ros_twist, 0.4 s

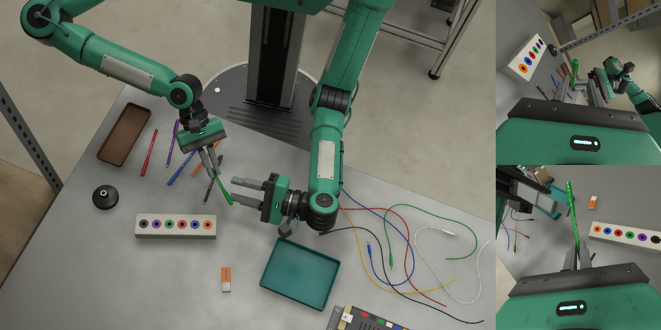R 567 -46 952, 59 48 -66, 60 -80 -4, 7. L 614 19 983, -7 -99 -9, -56 -4 83, 36. Camera 1155 125 2266, -43 -6 -90, -22 97 4

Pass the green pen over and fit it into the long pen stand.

right_twist: {linear: {x: 0.010, y: -0.023, z: 0.010}, angular: {x: 0.04, y: -0.06, z: 0.04}}
right_gripper: {position: 0.000}
left_twist: {linear: {x: -0.001, y: -0.022, z: -0.005}, angular: {x: 0.00, y: 0.02, z: -0.01}}
left_gripper: {position: 0.036}
